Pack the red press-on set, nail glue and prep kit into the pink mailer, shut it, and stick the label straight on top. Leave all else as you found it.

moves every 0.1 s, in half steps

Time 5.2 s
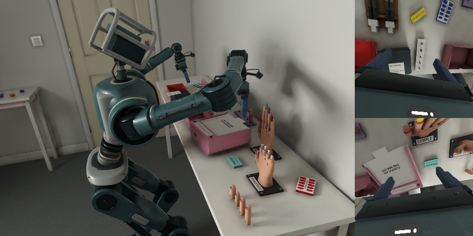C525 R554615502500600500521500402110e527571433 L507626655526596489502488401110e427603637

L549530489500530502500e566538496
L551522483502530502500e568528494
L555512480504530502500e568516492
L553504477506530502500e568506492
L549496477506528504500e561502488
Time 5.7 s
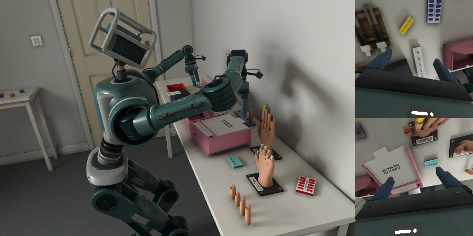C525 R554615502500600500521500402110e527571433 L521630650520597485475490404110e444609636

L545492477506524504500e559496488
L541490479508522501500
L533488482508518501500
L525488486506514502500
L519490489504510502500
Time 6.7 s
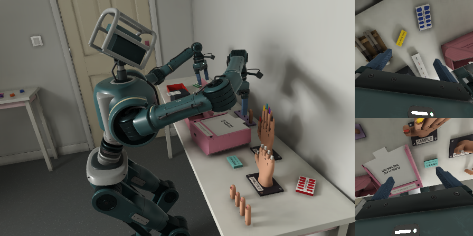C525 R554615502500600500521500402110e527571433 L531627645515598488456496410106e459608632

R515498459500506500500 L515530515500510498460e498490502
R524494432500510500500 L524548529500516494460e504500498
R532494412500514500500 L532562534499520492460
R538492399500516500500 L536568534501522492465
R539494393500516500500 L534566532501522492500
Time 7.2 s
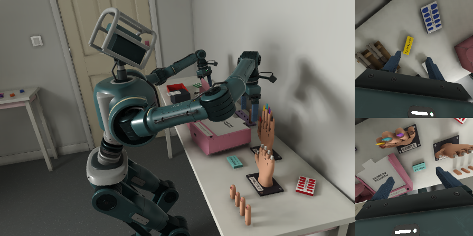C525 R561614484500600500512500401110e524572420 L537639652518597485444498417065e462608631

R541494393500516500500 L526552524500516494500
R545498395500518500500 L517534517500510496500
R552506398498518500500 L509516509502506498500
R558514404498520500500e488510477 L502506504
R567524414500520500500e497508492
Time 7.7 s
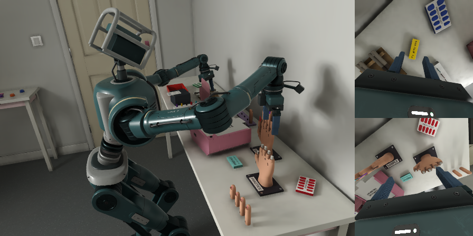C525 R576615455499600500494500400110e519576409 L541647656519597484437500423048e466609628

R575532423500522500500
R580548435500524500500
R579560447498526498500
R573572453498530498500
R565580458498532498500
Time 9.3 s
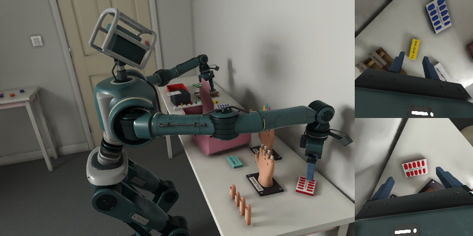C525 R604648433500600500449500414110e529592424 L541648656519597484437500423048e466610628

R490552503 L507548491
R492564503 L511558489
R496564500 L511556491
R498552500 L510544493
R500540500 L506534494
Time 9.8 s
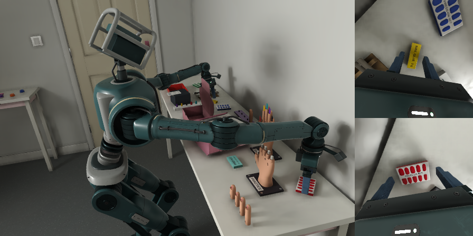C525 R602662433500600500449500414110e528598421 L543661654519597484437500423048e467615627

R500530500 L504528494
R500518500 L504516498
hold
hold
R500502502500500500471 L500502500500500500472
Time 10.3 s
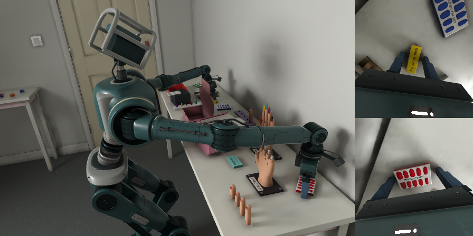C525 R602666433500600500449500414110e528600422 L544664653519597484437500423048e468617626

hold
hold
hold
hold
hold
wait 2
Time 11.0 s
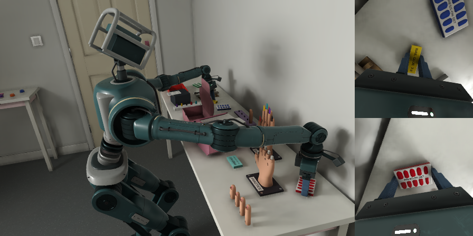C525 R602666434500600500449500414084e528600422 L544664653519597484437500423023e467617626

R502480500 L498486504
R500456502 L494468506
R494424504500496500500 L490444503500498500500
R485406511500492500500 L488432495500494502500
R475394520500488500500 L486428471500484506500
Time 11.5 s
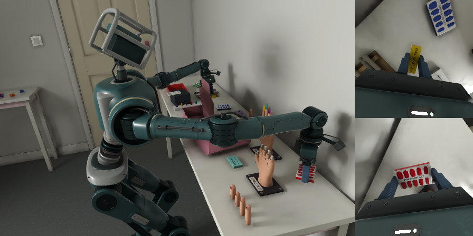C525 R600650435501600500453500412084e527593418 L542653653519597485439499421023e466614628

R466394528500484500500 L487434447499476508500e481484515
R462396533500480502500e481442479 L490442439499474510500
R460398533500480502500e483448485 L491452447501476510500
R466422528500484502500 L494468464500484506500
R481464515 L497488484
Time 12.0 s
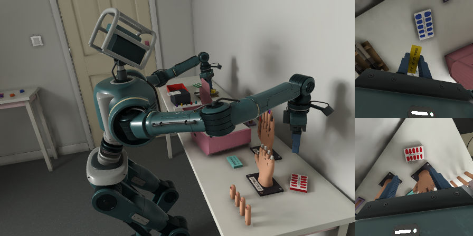C525 R591626443500600500467500406081e523581413 L540640640515598488456496411023e462611630

hold
L502502500
R502506498500500500528 L500500500
R506520496500502500500
R511540491500504500500
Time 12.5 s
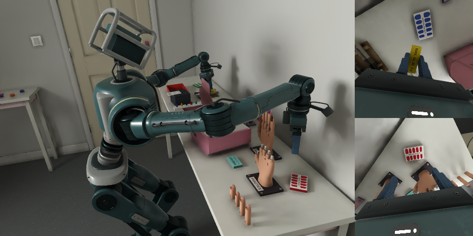C525 R591628442500600500466500406094e523581412 L540640640515598488455496411023e462611630

R519562487500506500500
R523578484500508500500
R525590482500508500500
R523594482500506500500
R515594489500504498500
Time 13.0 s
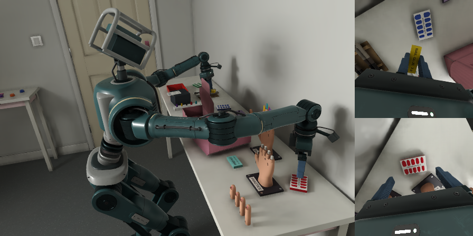C525 R597650438499600500460500408109e525590415 L540640640515598488455496411023e462611630

R506586496
R502568498
R500552500
R500538502
R500528500
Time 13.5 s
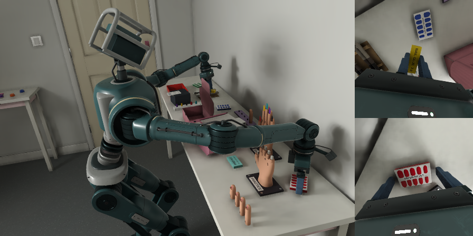C525 R597665438500600500460500408109e526598416 L540640640515598488455496411023e462611630

hold
R500504500
hold
hold
R500502500500500500472
hold
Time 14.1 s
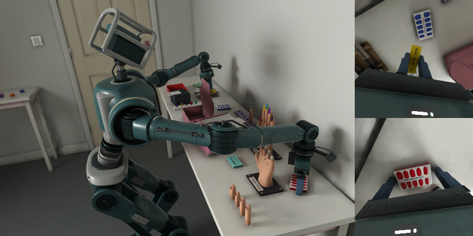C525 R597666438500600500460500408101e526599416 L540640640515598488455496411023e462611630

hold
hold
hold
hold
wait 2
R500482502 L497494488500494502500
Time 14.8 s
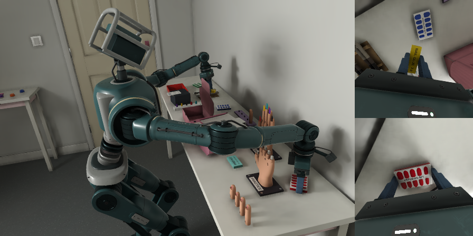C525 R597666438500600500460500408084e526599416 L540640640515598488455496411023e462611630

R500458504 L496488474500490504500
R497428508 L493482460502486504500
R491410519500498500500 L493480452500484506500
R486402533500496502500 L493482458500484506500
R481402545500494502500 L496486470500488504500e498490502
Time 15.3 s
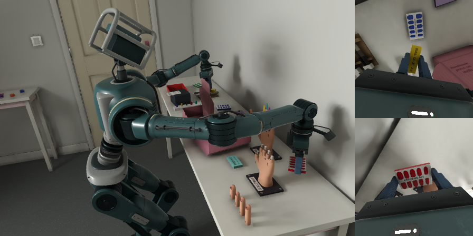C525 R595646443500600500462500408084e525591415 L538636630512599491468495405023e463611630

R477404554500492500500e499450508 L497492484e496492502
R473404554500490500500
R463408548500486500500
R449414545500482502500
R428426535500476502500
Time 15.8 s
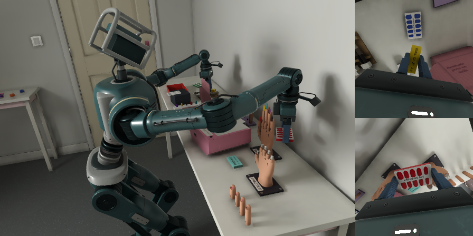C525 R585622456500600500473500404084e524579415 L538635629511599491469495405023e462610630

R414440530500470502500 L500500500
R404462528502466500500
R402480536502464502500
R418504557500466502500e491494491
R441522582500470502500e511494521
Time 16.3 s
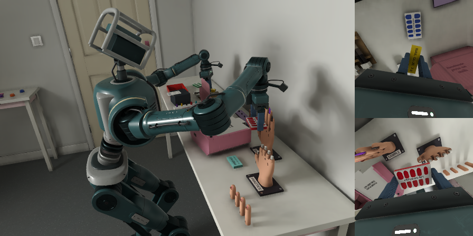C525 R562616466500600500503500400084e518576407 L538635629512599491469495405023e462610630

R466536598500476502500e527500544
R485542601500480500500e536504562
R494542597500484500500
R498538588500488500500
R498530568502490500500
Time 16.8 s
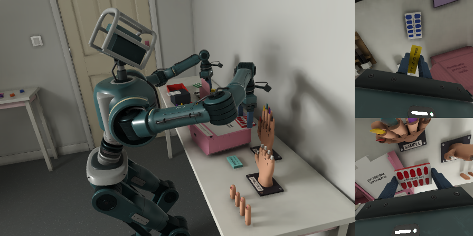C525 R559626491500600499518499402084e526577422 L538635629512599491469495405023e462610630

R499520546
R499510522502496500500
R501504508500498500500
hold
hold
hold
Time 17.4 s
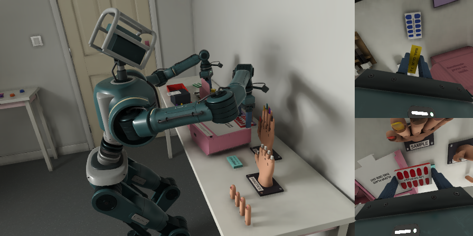C525 R558628495500600500521500402084e528578427 L538635629512599491469495405023e462610630

B499502500
B496507500
B493512500
B491517500
B488521500
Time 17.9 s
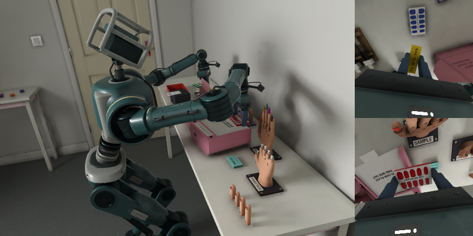C525 R555628499500600500521500402084e524578430 L535635632512599491469495405023e459610634

B486525500
B484529500
B482532500
B481535500
B480536500
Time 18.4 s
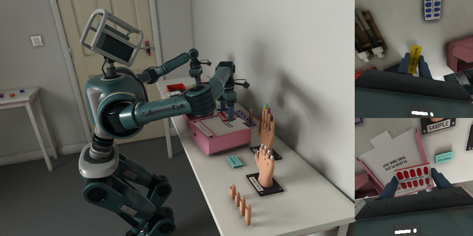C525 R542628514500600500521500402084e513578444 L522635647512599491469495405023e448610647

B479538500
B478539500
B478539500
B478538500
B479537500
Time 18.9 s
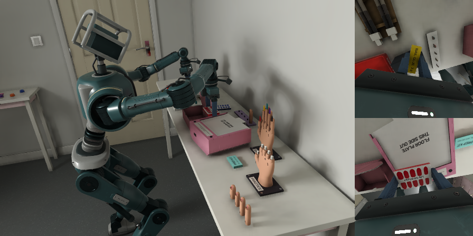C525 R527628531500600500521500402084e498578461 L507635665512599491469495405023e432610664

B480536500
B482534500
B483530500
B485526500
B487523500
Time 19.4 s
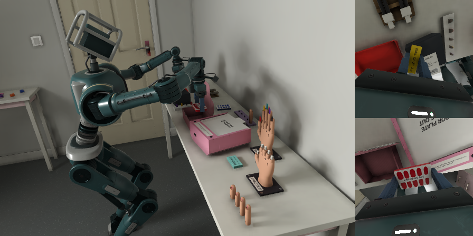C525 R515628545500600500521500402084e485578475 L494635678512599491469495405023e420610679

B490519500
B492514500
B495509500
hold
hold
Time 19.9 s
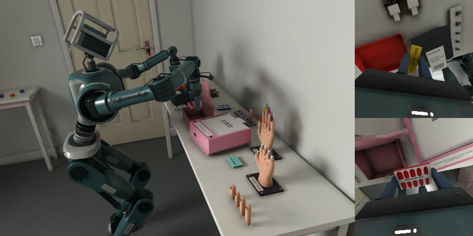C525 R511628550500600500521500402084e480578481 L490635683512599491469495405023e415610685

hold
hold
hold
hold
hold
R497508520 L499498482500494498500
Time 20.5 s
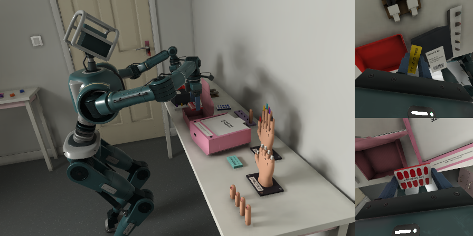C525 R511628550500600500521500402084e480578481 L491635683512599491469495405023e415610685

R497518542 L497496460502488498500e492496505
R494530569 L498494434504480496500e492494505
R494536587 L496490414504474494500e500500500
R492540595 L496488400502470494500e508506495
R492538591 L497488396502470494500e518498493
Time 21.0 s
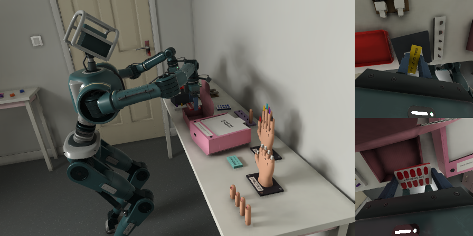C525 R509636570499600499521500402084e484581497 L490633663518598497490499400023e414610685

R495530570502502498500 L497488394501468492500e525488490
R495520548 L497488394501468492500e531482488
R498510524 L496488400499470492500e537482484
L496488410499474492500e541482479
L496492432500480494500e531482484
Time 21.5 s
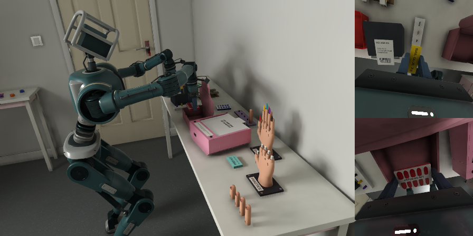C525 R508640578500600500520500402084e484583507 L489630639524597504514501401023e423606681

L497494454500486496500e519486491
L499498478498492498500
hold
hold
L500500500
R500502500
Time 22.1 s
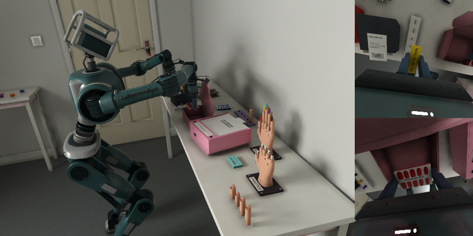C525 R508640578500600500520500402084e484583507 L489630633525597505521500402023e426604680

R506514502
R510530503
R514552505
R516568505
R512576501
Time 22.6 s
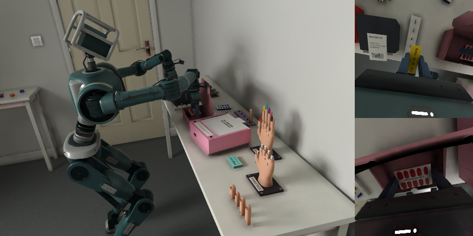C525 R511652579500600500520500402084e485588509 L489630633525597505521500402023e426604680

R506572500
R500560500
R500546500
R500532500
R500524500
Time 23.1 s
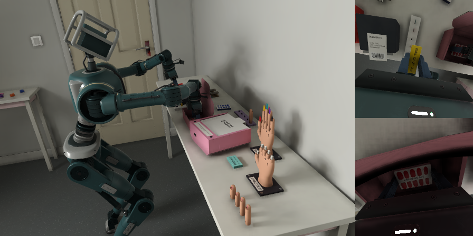C525 R511665579500600500520500402084e485596509 L489630633525597505521500402023e426604680

R500514500
hold
hold
R500500500
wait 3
R500500500500500500510
R500500500500500500508
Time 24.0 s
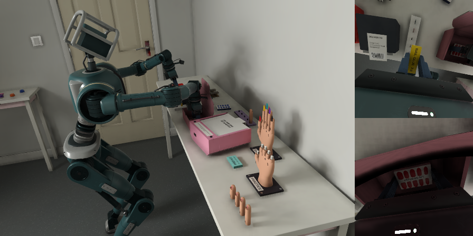C525 R511665579500600500520500402086e485596510 L489630633525597505521500402023e426604680

hold
hold
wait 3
R500486500
R500466500
R500436500 L505502486
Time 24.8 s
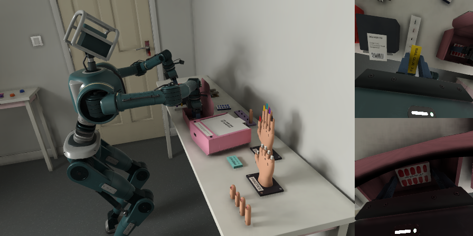C525 R511661579500600500520500402092e485595509 L489630633525597505521500402023e426604680

R498412498 L512506465e529494480
R495406478500510500500 L522510440e542484471
R491414450500522500500 L529512420e557484456
R487426425500530502500 L534516406
R486438413500536502500 L536518399
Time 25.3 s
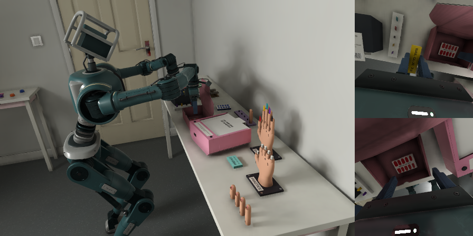C525 R509639568500600500504500400092e484584499 L496633614525597505521500402023e438603671

R490450408500538500500 L537520397
R498462406500540500500 L539520397
R508474403498540502500e477484419 L537520397
R516480403500540502500e475488425 L537520397
R522490404500538502500e473496430 L536518403
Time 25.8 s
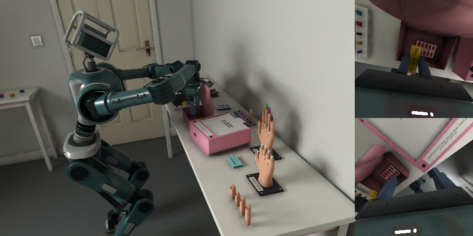C525 R511631543500600501469501405092e479579477 L506638588525597505521500402023e453604649

R528496404500538500500 L532516410
R532500404498538500500 L525510428
R536504401498538500500 L517508449
R540508401500538500500 L510504473
R542510401500540500500
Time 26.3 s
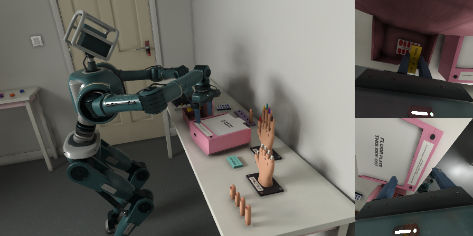C525 R519631521500600500441500419092e472581462 L511641574525597505521500402023e459604634

R542512405500540500500
R544516407500538500500
R546520407500538500500e487504481
R546522409500538500500e491506487
R547524415500538500500
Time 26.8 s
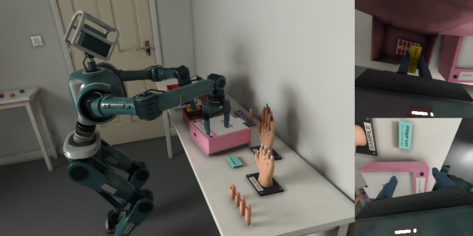C525 R531636496500600501417500445092e468584455 L511641574525597505521500402023e459604634

R549534421498538500500
R550546433498538498500
R551552449498534498500
R542548465500526498500
R531536478500518500500
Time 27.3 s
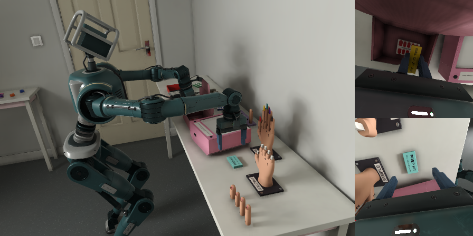C525 R544648480500600500403500475092e472589459 L511641574525597505521500402023e459604634

R517520487500510500500
hold
hold
hold
R502522498500500498472 L510514499
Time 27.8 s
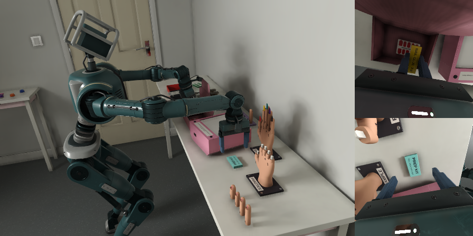C525 R546650479500600500403500477092e473590460 L511641574525597505521500402023e459604634

R502544494 L520532499
R502562494 L522556499
R502564496 L518568499
R500554500 L510564499
R500540500 L502554500
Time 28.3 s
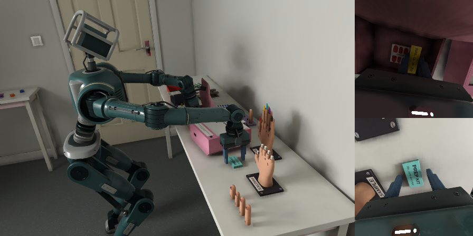C525 R546663478500600500403500477064e473596461 L516654574525597505521500402023e459610632

R500522500 L498540500
L500530502
L500516500
hold
hold
hold
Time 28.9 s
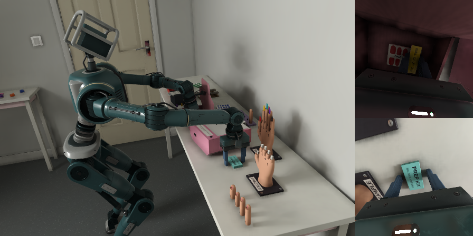C525 R546666478500600500403500477064e474598461 L515660574525597505521500402023e458614632

R500500500500500500472 L500498500500500500510
L500500500500500500508
L500500500
hold
hold
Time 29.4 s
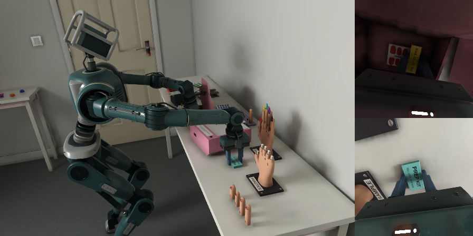C525 R546666478500600500403500477039e474598461 L515660574525597505521500402031e458614632

hold
hold
hold
R500478500 L500480500e504480502
R500452500 L500456502e504470506
R496422504 L500426504500502500500
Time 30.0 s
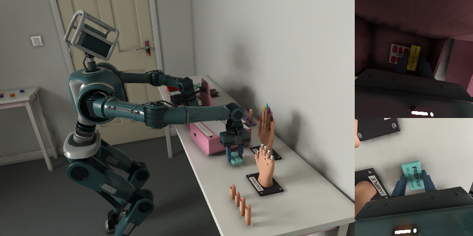C525 R546660478500600500403500478039e473596461 L515655574525597505521500402031e459610632

R491404509 L499412510500506500500
R483394517500502502500 L496418530500518500500
R474396530e485448491 L491436553498530502500
R466418558e490458495 L490450567496536502500
R461444585e496470502 L488456569498538502500
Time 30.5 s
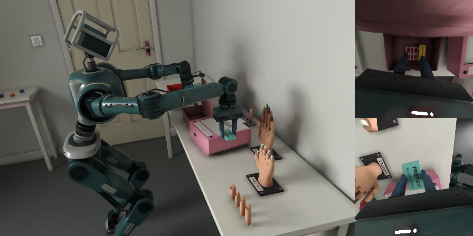C525 R540635487500600500402500478039e470584458 L514636585525597498499498400031e457603642

R459470603500502500500 L488458569498540502500
R457482609 L488458569498540502500
R457490609 L490460569498538502500
R459494609 L492462565498538502500
R459500611 L496462560496538502500
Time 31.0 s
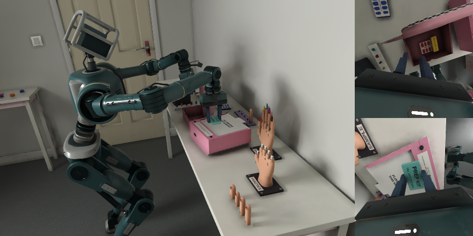C525 R529631515500600500402500479039e473581462 L511626602521597488464496407031e449600657

R459502611 L498464556496538500500
R461504611 L503470552496538498500
R461504611e524486559 L507474546498540498500
R461506611 L512480537496540498500
R461506611 L518486529496538496500
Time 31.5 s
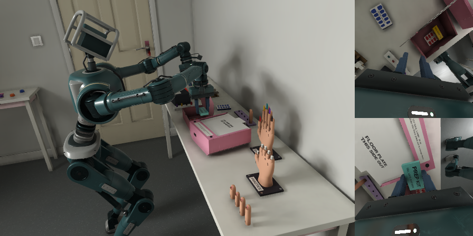C525 R518633543500600500402500479039e479578477 L512619614516596477434493425031e445597663

R461508611 L520494523496538494500
R463508611 L519498519495538492500
R463510611 L517502517493538492500
R465512610 L517504515493536492500
R471514606 L517508513493538492500e504498496
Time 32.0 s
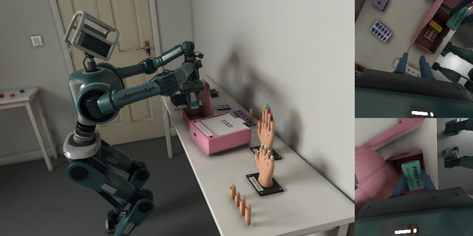C525 R508635572500600500402500479039e483579498 L517619619513593467413495452031e446598662

R478518596500502500500 L515510511493538490500
R493522571 L515510511493534490500
R505524544 L513510509493530492500
R507516518 L510506507496524494500
R502506506 L506504504498518496500
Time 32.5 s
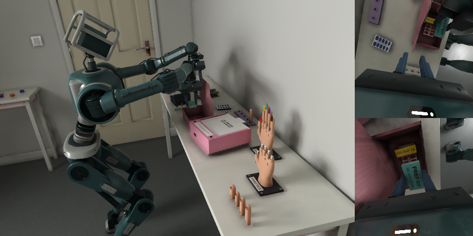C525 R507640586500600500402500480039e483582514 L520621622509591459403499477031e447598660

L502500502
hold
hold
hold
R506518502
R510542505
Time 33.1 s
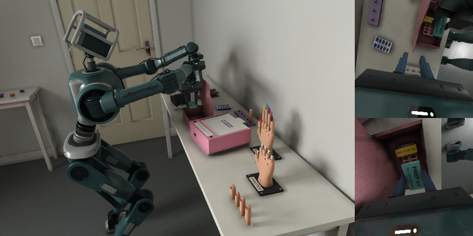C525 R507642586500600500402500480039e483582514 L520621622508591459402500479031e447598660

R510568507
R508580505
R506576504e501530508
R502562502e500522506
R502544500e500518502
